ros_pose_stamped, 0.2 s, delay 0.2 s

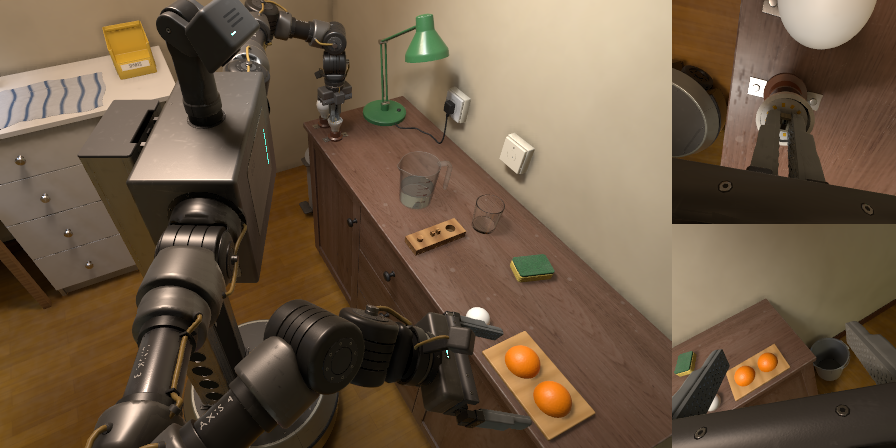R 509 -438 423, 91 4 -42, 4 -100 -1, 110. L 270 679 87, -1 0 -100, 89 46 -1, 9. Base. Camera 298 -701 984, -2 69 -72, 100 1 -1
right_pose: {position: {x: 0.5088, y: -0.4376, z: 0.4228}, orientation: {x: -0.844, y: -0.014, z: -0.537, w: 0.012}}
right_gripper: {position: 0.1100}
left_pose: {position: {x: 0.2704, y: 0.6792, z: 0.0872}, orientation: {x: -0.522, y: -0.853, z: 0.003, w: 0.003}}
left_gripper: {position: 0.0094}
base: {forward: 0.0000, left: 0.0000, turn_left: 0.000}

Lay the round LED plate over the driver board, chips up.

right_pose: {position: {x: 0.5089, y: -0.4376, z: 0.4228}, orientation: {x: -0.843, y: -0.014, z: -0.537, w: 0.012}}
left_pose: {position: {x: 0.2708, y: 0.6793, z: 0.0843}, orientation: {x: -0.522, y: -0.853, z: 0.003, w: 0.003}}
left_gripper: {position: 0.0073}
base: {forward: 0.0001, left: 0.0000, turn_left: 0.000}
